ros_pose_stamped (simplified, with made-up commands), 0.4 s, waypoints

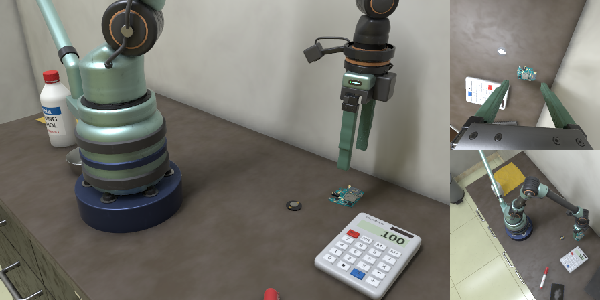R 308 -205 953, 0 0 -100, 94 35 0, 70. Camera -177 -571 1262, 48 74 -47, 83 -55 -2
pose: {position: {x: 0.3081, y: -0.2050, z: 0.9533}, orientation: {x: -0.571, y: -0.821, z: 0.000, w: 0.001}}
gripper: {position: 0.0698}

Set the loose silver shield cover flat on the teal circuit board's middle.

pose: {position: {x: 0.3079, y: -0.2050, z: 0.9665}, orientation: {x: -0.571, y: -0.821, z: 0.000, w: 0.002}}
gripper: {position: 0.0800}
